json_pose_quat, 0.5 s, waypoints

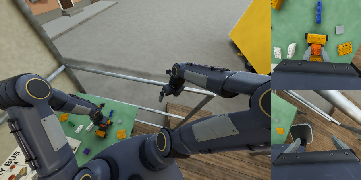R 291 -341 295, 0 0 -100, 0 -100 0, 110. L 361 120 72, 0 0 -100, -58 -82 0, 31. Base. Camera 43 -26 804, 58 -21 -79, -34 -94 0
{"right": {"position": [0.291, -0.341, 0.295], "rotation": [0.001, -1.000, 0.000, 0.001], "gripper": 0.110}, "left": {"position": [0.361, 0.120, 0.072], "rotation": [0.001, -0.953, 0.304, 0.001], "gripper": 0.031}, "base": [0.000, 0.000, 0.000]}

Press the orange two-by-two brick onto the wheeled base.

{"right": {"rotation": [0.001, -1.000, 0.000, 0.000]}, "left": {"position": [0.360, 0.119, 0.066], "gripper": 0.000}}
